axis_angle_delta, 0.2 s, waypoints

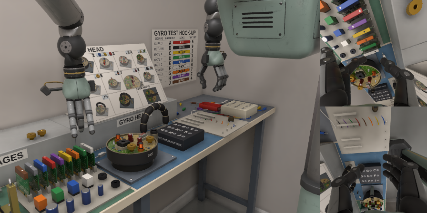R 378 -320 203, -1 -1 -100, -100 4 0, 44, tips 0 -32 145, 23 30 147, 0 30 147, -23 30 147. L 534 213 150, -1 -1 -100, 87 -50 0, 32, tips 0 26 145, 23 -97 134, 0 -24 147, -23 -102 129. Base. Camera -135 651 427, 60 -75 -28, -78 -63 0

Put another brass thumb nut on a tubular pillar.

right position: 0.0 0.0 0.0; gripper: 4.4; thumb: 0.0 0.1 0.0; index: 0.0 0.0 0.0; middle: 0.0 0.1 0.0; ring: 0.0 0.0 0.0
left position: 4.7 2.5 0.4; rotation: -0.01 -0.01 1.00 11.1; gripper: 3.3; thumb: 0.0 0.0 0.0; index: 0.0 -0.6 -0.5; middle: 0.0 0.0 0.0; ring: 0.0 0.0 0.0
base: 0.0 0.0 0.0
